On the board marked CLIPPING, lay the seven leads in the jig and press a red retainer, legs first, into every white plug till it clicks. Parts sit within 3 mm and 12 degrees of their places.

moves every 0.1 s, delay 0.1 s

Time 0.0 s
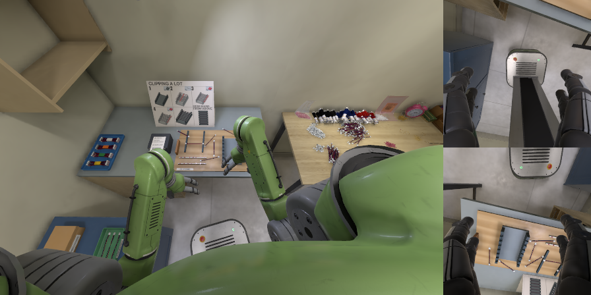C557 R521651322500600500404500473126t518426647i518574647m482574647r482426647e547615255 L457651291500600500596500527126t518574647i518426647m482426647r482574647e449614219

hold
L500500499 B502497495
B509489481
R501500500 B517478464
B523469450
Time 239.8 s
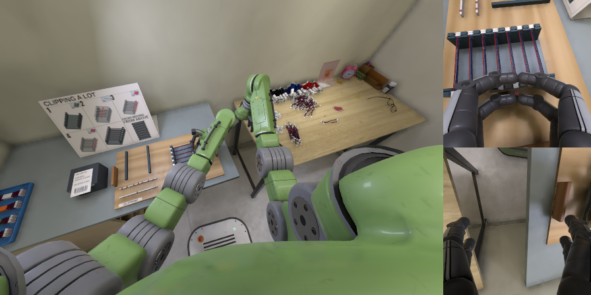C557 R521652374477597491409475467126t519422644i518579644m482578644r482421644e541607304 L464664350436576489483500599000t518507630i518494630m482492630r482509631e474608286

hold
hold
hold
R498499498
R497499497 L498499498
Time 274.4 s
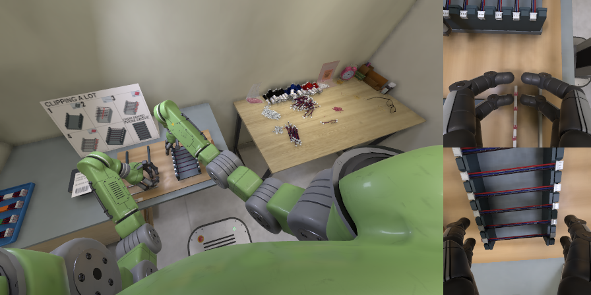C557 R449665353500600500404500474126t518422644i518579644m482579644r482422644e503612299 L421671314545588516533500406008t518512631i518488631m482488631r482512631e440636246

Rt500512502i500488502m500489502r500511502 L501503500
Rt500507501i500493501m500490502r500510501 L501502500e500500499
Rt500502500i500495500m500494500 L500501500e500498500
Rt500497501i500498501m500497501r500502501 Le500499500
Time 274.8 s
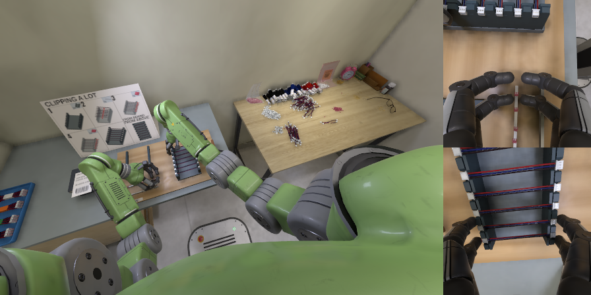C557 R449665353500600500404500474118t518433646i518567647m482568646r482432646e504612299 L421673314545588516534500406008t518512631i518488631m482488631r482512631e440637246

Rt500507503i500483503m500483503r500517503
Rt500519504i500467503m500467503r500533503 L501499499
Rt500527503i500457500m500456501r500545501
Ri500458500
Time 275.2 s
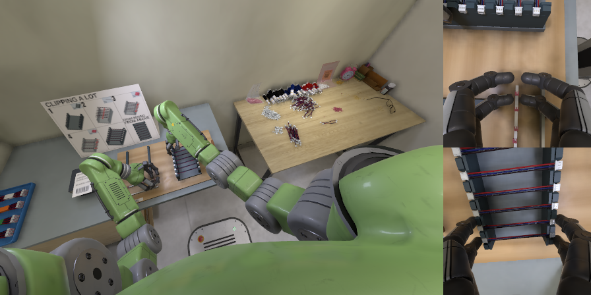C557 R448666353500600500404500474114t518434648i518564647m482565647r482434646e504612299 L421674314545588516534500406008t518512631i518488631m482488631r482512631e440637246

Rr500542501
hold
hold
Rt500513503i500479503m500478503r500521503 Lt500495500i500505500m500505500r500495500
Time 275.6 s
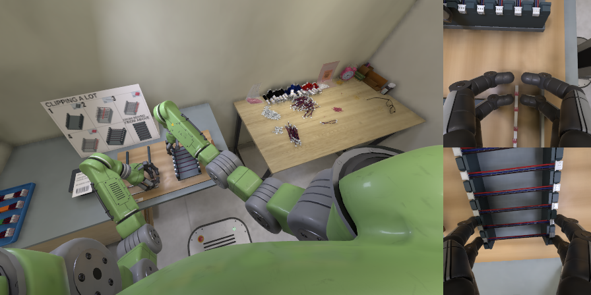C557 R448666353501600500404501473113t518434648i518563647m482565647r482436647e503612299 L421674314545588516534500406008t518512631i518488631m482488631r482512631e440637246

Rt500500499i500500501m500500501r500500501
Rt500499500i500501500m500501500r500499500 Lt500495500i500505500m500505500r500495500
Rt500499500i500501500m500501500r500499500 Lt500496500i500505500m500505500r500495500
Rt500498500i500501500m500501500r500499500 Lt500501500i500501500m500502499r500498499
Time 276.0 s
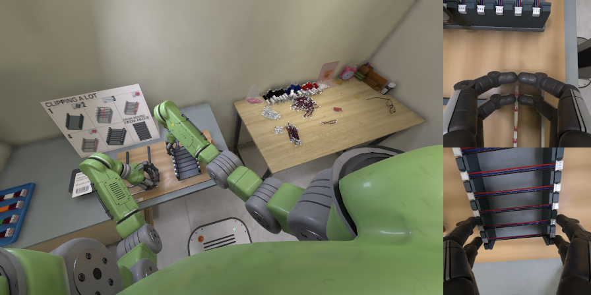C557 R449666353500600500404500473118t518432647i518566647m482568647r482433647e503612299 L421674314545588516534500406000t518507631i518493631m482491631r482508631e440637246

Rt500498500i500501500m500501500r500498500 L501498499t500499498i500504497m500505496r500495496
Rt500492498i500509499m500508499r500491499 L501493500t500500499i500502498m500504497r500496497
R501498500t500491497i500511497m500510497r500489497 L502485502t500497498i500505497m500507496r500494496
R501490500m500508498 L503480510t500499500i500501499m500504498r500496498
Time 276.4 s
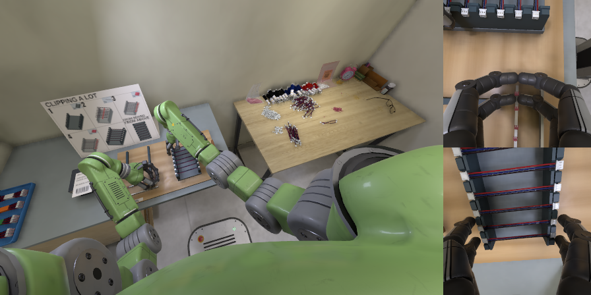C557 R449666353500600500404500474126t518427647i518572646m482573646r482427646e504612299 L421672315545588516534500406000t518507630i518494630m482491631r482508631e440636246

R504483500 L505479520
R516482503 L507485533501503498500t500500499i500501499
R531485508 L509493543502505494500
R544491513500499500500 L509498548502508491500
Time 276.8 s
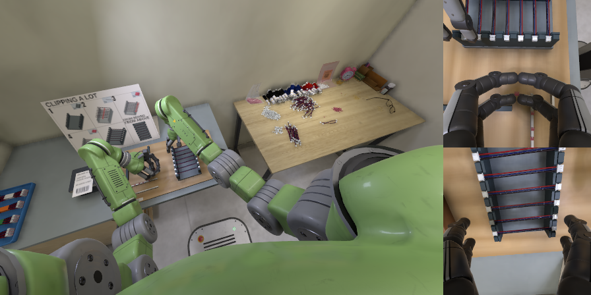C557 R453660354500600500404500474126t518422644i518578644m482579644r482421644e505611300 L423665326548586515531500405000t518508630i518494630m482491631r482508631e436632253

R552497515500498500500 L510499548503510489500
R551500514499497499500 L513499542504508490500
R546500512499496499500 L517499533504506493500t500497499i500504498m500507496r500494496
R536500508500496499500 L517500521t500496498i500507496m500509494r500491494
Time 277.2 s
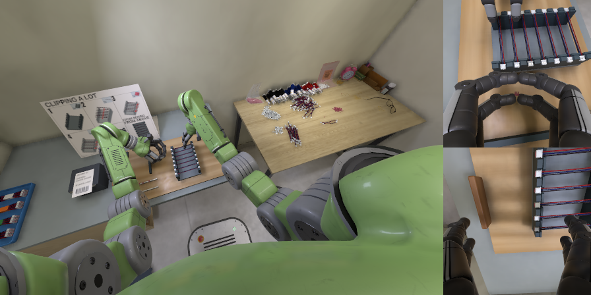C557 R473658360500600500405500470126t518422644i518578644m482579644r482421644e516613298 L428665345562578511518499402000t518508630i518494630m482491631r482508631e428629270

R525500505500497499500 L516501512501500499500t500497499i500504498m500507496r500493496
R513499502 L512500506t500499500i500501500m500504498r500496498
L507500502t500499500
L503500500t500500499
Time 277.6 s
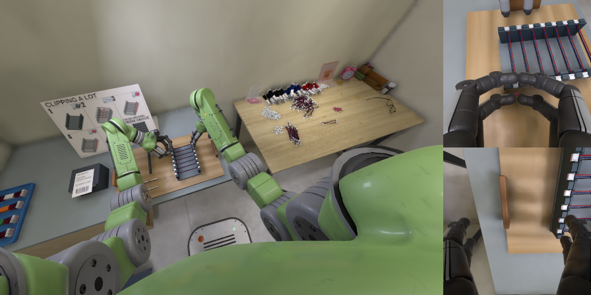C557 R482658363500600500406500467126t518422644i518578644m482579644r482421644e521614298 L434665351563577510517499401000t518507630i518494630m482491631r482508631e428628276

L502500499501500500500i500501499
L501499499
Lt500499500
hold
L502499499500499500500
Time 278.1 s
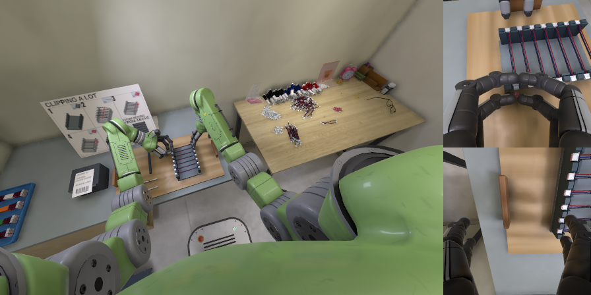C557 R482658363501600500406500467126t518422644i518578644m482579644r482421644e521613298 L434665351563577511517500401000t518508630i518494630m482491631r482508631e429628275

L503499499
L504499499500499500500
L503499500
hold
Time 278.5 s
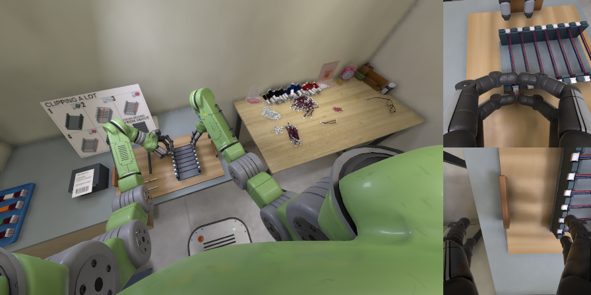C557 R482658363501600500406500467126t518422644i518578644m482579644r482421644e521613299 L435665351563576512518500402000t518508630i518494630m482491631r482508631e429629275

L501499500
L501499500
L501499500
L501499500
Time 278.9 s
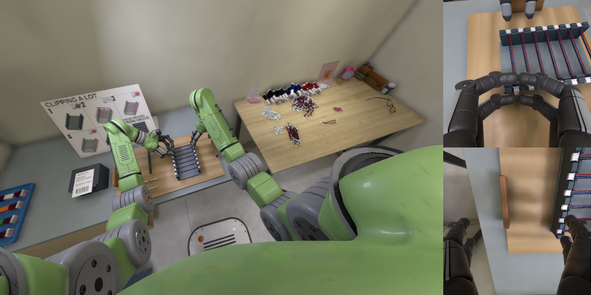C557 R482658363501600500406500467126t518422644i518578644m482579644r482421644e521613299 L435665351563576512518500402000t518508630i518494630m482491631r482508631e429629275

hold
hold
hold
L502499500499495505500
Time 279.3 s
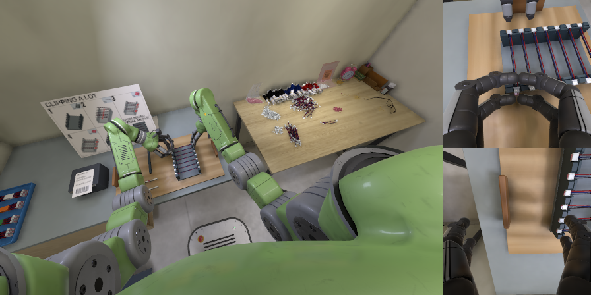C557 R482658363501600500406500467126t518422644i518578644m482579644r482421644e521613299 L435665351563576512518500402000t518508630i518494630m482491631r482508631e429628275

L503499500498490509500
L503499500497489511500
L504500500498490510500
L503500500499494506500
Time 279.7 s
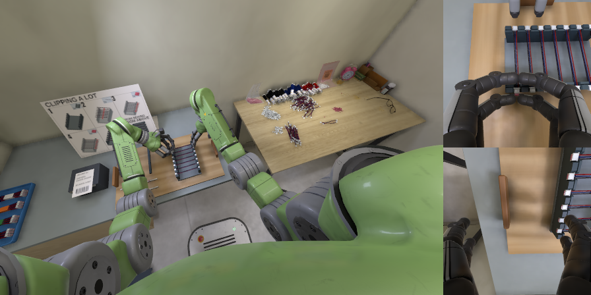C557 R482658363501600500406501467126t518422644i518578644m482579644r482421644e521613299 L436665352553583516529500404000t518508630i518494630m482491631r482508631e433630272

hold
hold
L501499499500500500500
L501499499
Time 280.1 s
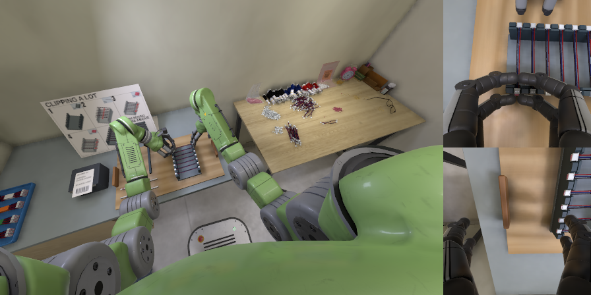C557 R482658363501600500406501467126t518422644i518578644m482579644r482421644e521613299 L436666352548586518535500406000t518508630i518494630m482491631r482508631e435631271

Lm500503498r500497498
Lt500501500i500498500m500501498r500499498
L501500499t500504500i500495500m500498499r500503499
Lt500504501i500494501m500497500r500504500
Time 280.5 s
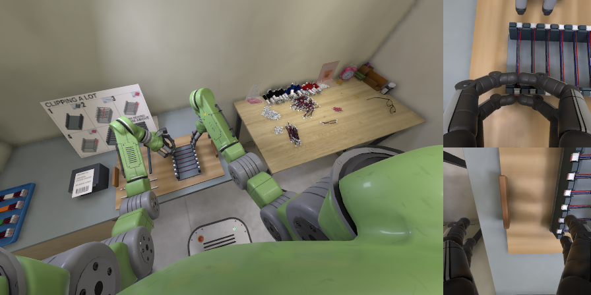C557 R482658363501600500406500467126t518422644i518578644m482579644r482421644e521613299 L436666352548586518535500406000t518508630i518494630m482491631r482508631e434631271

R497500499 L498499498m500496501
R491500497500499500500 L491498495m500498500
R481499493500498500500 L484499488m500499500
R471499490500497501500 L479500479
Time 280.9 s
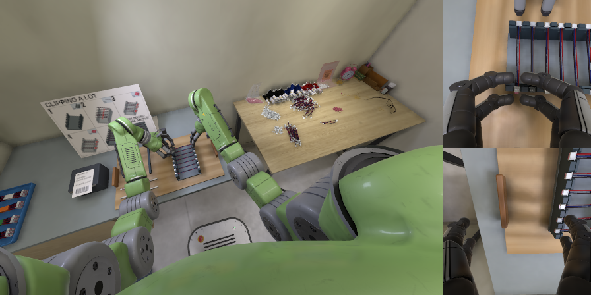C557 R480659362501600500406500466126t518422644i518578644m482579644r482421644e520613299 L434666351548586518535500406007t518512631i518488631m482488631r482512631e434631271

R462499487500496501500 L477501469
R456499485500496500500 L479504459
R454500485501497500500 L483505453499500501500
R454500486501498501500 L484506451499501502500
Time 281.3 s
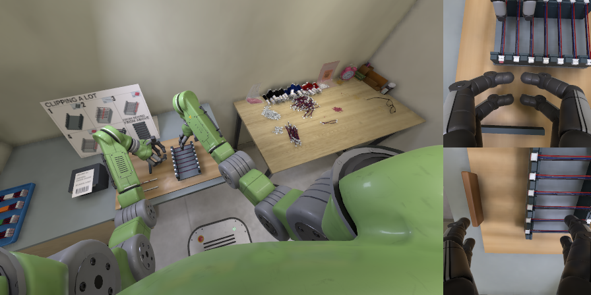C557 R464659358501600499408500462126t518422644i518578644m482579644r482421644e512612299 L425667338548586519535501406008t518512631i518488631m482488631r482512631e433634262

R464505488 L485507454
R480513493500499501500 L486507459498501501500
R493518497 L489507467498501501500
R499514499 L492508477
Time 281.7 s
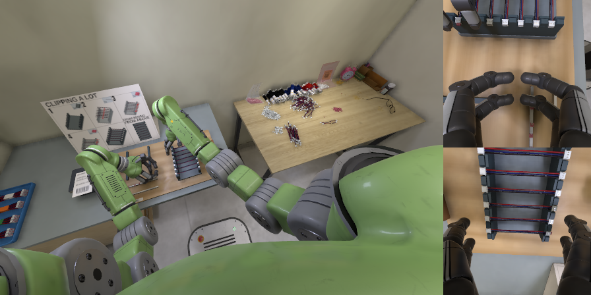C557 R449662353501600500409501459126t518422644i518578644m482579644r482421644e503611300 L418670319546587518535501406008t518512631i518488631m482488631r482512631e437635250

R501507500 L496506485499501501500
L498503493
R502500499 L500500498
hold
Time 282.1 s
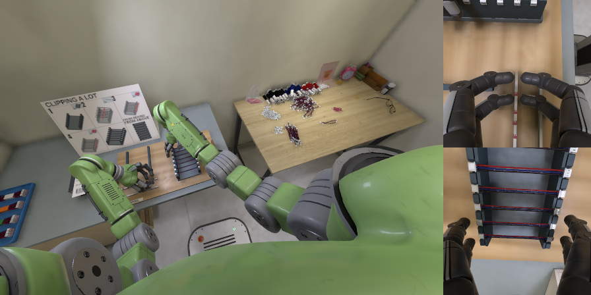C557 R448666353500600500409500459126t518422644i518578644m482579644r482421644e503612300 L415672312545588517534501406008t518512631i518488631m482488631r482512631e438635246

hold
Rt500510502i500496502m500493502r500504502 L501501500
Rt500515503i500490503m500488503r500509503 L500503500
Rt500513501i500489502m500488502r500511502 L500503500
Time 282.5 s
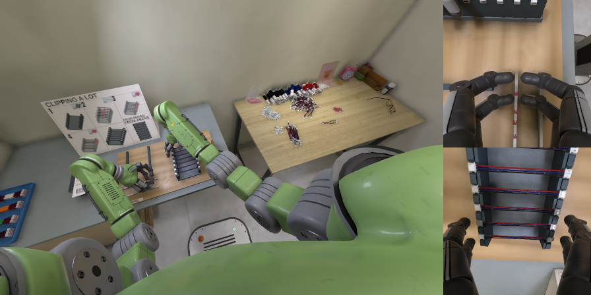C557 R448666353500600500409500459126t518424645i518578644m482577645r482422644e503613299 L416672312545588516534500406008t518512631i518488631m482488631r482512631e438635246

Rt500504500i500490501m500493501r500510501 L500502500
Rt500490498m500495500
Rt500495501i500498501m500498501r500502501
Rt500506503i500489503m500488503r500512503
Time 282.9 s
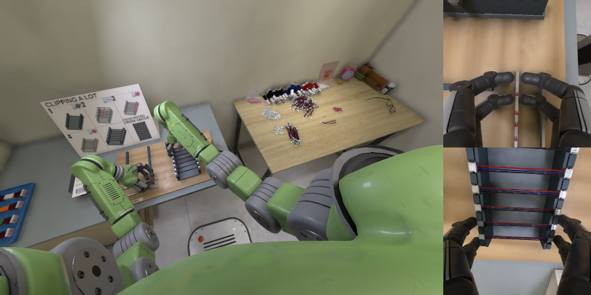C557 R448666353500600500409500459119t518431646i518567646m482567646r482432646e503613299 L415674312545588516534500406008t518512631i518488631m482488631r482512631e438636246

Rt500520505i500474504m500474504r500528505
Rt500528504i500459502m500459502r500543503
Rt500526502i500457500m500457500r500545501
Rt500526502m500457500
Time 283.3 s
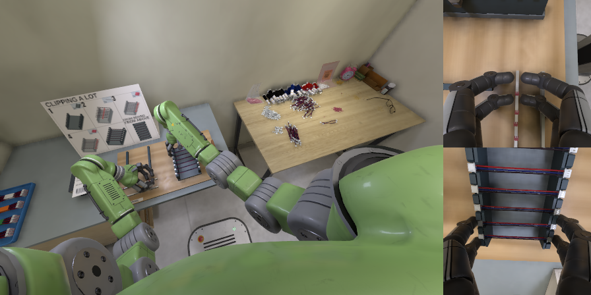C557 R448666353500600500409500459114t518434648i518564647m482564648r482433647e503613299 L415674312545588516534500406008t518512631i518488631m482488631r482512631e438636246

Ri500457500m500459500r500544501
hold
hold
Rt500513502i500478503m500479502r500522503 Lt500494500i500505500m500505500r500495500
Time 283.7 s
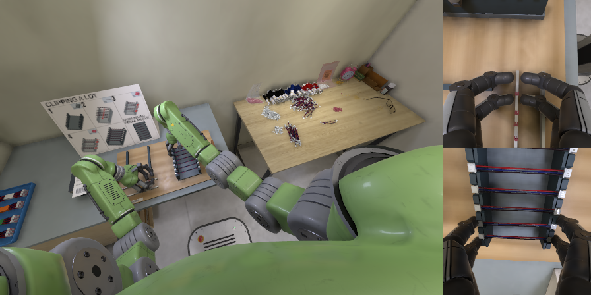C557 R448666353500600500408500460113t519435648i518564647m482563648r482434647e503613299 L415674312545588516534500406008t518512631i518488631m482488631r482512631e438636246

Rt499500500i500500501m500500501r500500501
Rt500499500i500501500m500501500r500499500 Li500505500m500505500r500495500
Rt500499500i500501500m500501500r500499500
Rt500499500i500501500m500501500r500499500 Lt500499499i500503498m500504498r500496498
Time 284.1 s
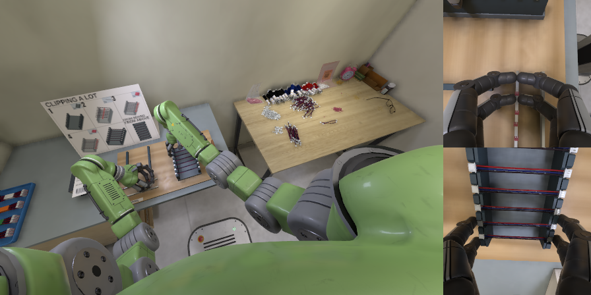C557 R448666353500600500409500459118t518433648i518567647m482566648r482432647e503613299 L415674312545588516534500406000t518507631i518492631m482492631r482509631e438636246

Rt500498500i500502500m500502500r500498500 Lt500497497i500506496m500507495r500493495
Rt500491499i500509499m500509499r500492499 L501493500t500496496i500507495m500509494r500491494
R501497499t500490497i500510497m500511497r500491498 L502485501t500500499i500501499m500503498r500497498
R501490499 L506479508m500503498r500497498
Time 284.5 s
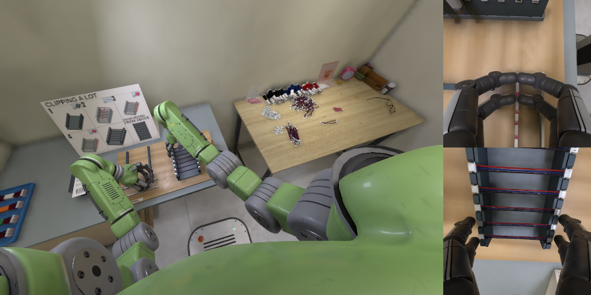C557 R448666353500600500409500459126t518426647i518573647m482572647r482426646e503613299 L415672313545588516534500406000t518506630i518494629m482492631r482509631e438635246

R504483500 L510478518
R516482505t500499499i500502499m500502499r500499499 L516485530500503497500
R531485511 L520493540501505494500
R543492517500501500500 L521498544502508491500
